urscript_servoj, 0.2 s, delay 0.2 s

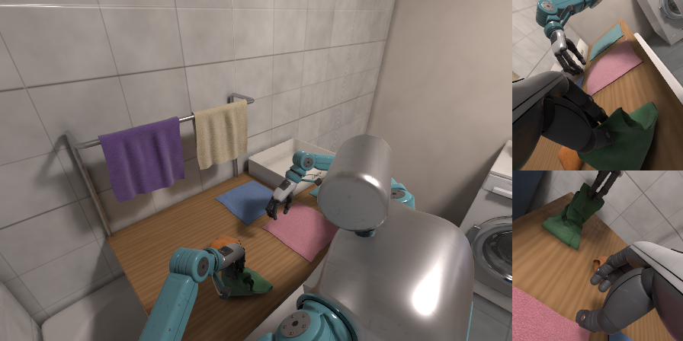R joints 86 61 -63 120 103 -65 -23, 458 -160 122, 2 9 -100, 21 97 9, 40, tips 15 19 124, 21 74 125, 4 74 125. L joints 67 62 -42 134 101 -65 -17, 394 132 131, 3 -20 -98, -16 97 -20, 5, tips 15 -32 125, 21 -52 126, 4 -52 126. Torso joints 184. Base. Camera 30 456 762, 57 -64 -51, -75 -66 -1
servoj([1.5004, 1.0599, -1.0972, 2.0859, 1.8031, -1.1281, -0.4019]) # right
rq_move(149) # right
set_thumb([0.015, 0.019, 0.124]) # right
set_index([0.021, 0.074, 0.125]) # right
set_middle([0.004, 0.074, 0.125]) # right
servoj([1.1661, 1.0757, -0.7366, 2.3340, 1.7557, -1.1264, -0.2915]) # left
rq_move(242) # left
set_thumb([0.015, -0.032, 0.125]) # left
set_index([0.021, -0.052, 0.126]) # left
set_middle([0.004, -0.052, 0.126]) # left
set_torso([0.184])
set_base([0.000, 0.000, 0.0000])

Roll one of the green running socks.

set_thumb([0.016, 0.019, 0.124]) # right
servoj([1.0799, 1.1870, -0.6852, 2.2668, 1.8949, -1.1500, -0.5414]) # left
rq_move(255) # left
set_thumb([0.016, -0.046, 0.121]) # left
set_index([0.020, -0.043, 0.122]) # left
set_middle([0.004, -0.048, 0.123]) # left
set_base([0.000, 0.000, 0.0001])
